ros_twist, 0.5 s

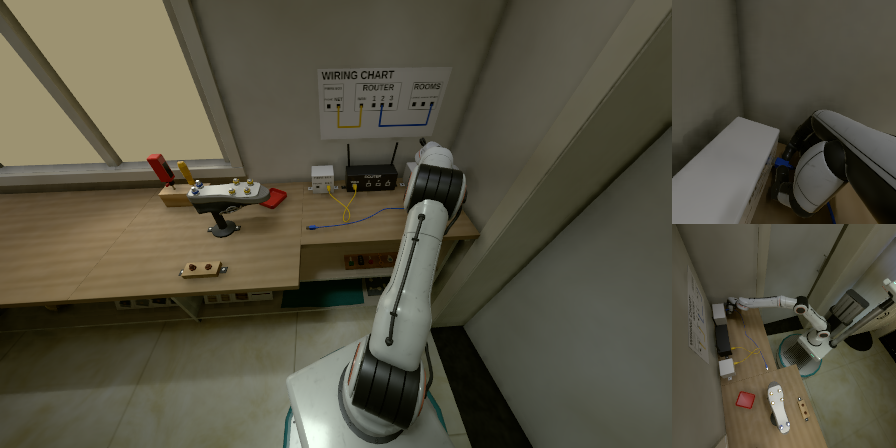R 600 -666 813, 39 -18 -90, -37 -93 2, 0, tips 25 52 154, 26 82 156, 9 64 89, -14 61 79, -32 60 72. Base. Camera 15 119 1424, 64 -30 -71, -42 -91 0

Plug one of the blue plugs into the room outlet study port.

twist: {linear: {x: 0.019, y: -0.004, z: 0.002}, angular: {x: 0.00, y: 0.02, z: -0.10}}
gripper: {position: 0.000}
thumb: {thumb_x: 0.000, thumb_y: 0.000, thumb_z: 0.001}
index: {index_x: 0.000, index_y: 0.001, index_z: 0.001}
middle: {middle_x: 0.000, middle_y: 0.000, middle_z: 0.000}
ring: {ring_x: 0.000, ring_y: 0.002, ring_z: -0.002}
little: {little_x: 0.000, little_y: 0.000, little_z: 0.000}
cmd_vel: {linear: {x: 0.000, y: 0.000}, angular: {z: 0.000}}
